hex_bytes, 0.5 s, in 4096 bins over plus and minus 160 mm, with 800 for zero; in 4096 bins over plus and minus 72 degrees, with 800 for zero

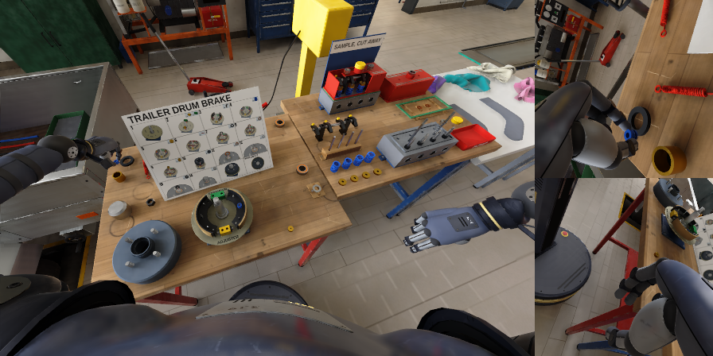R 396 514 141, 0 100 0, -99 0 -11, 36, tips 15 21 124, 24 72 126, 6 72 125, -10 40 66, -21 39 59. L -561 572 463, -31 95 9, -24 1 -97, 3, tips 15 -34 125, 16 -60 126, 7 -44 68, -10 -41 60, -21 -40 54. Base. Head 4 56. Camera 1500, 0 83 56, 100 0 0

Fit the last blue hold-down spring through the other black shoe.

8008008008008008009F5800800800800800800800800800800800800800800800BA7B1C5097947EE6C2FFF8057E67F780682D7F58017F37E08017F67E97FB7F37E8800800800800800
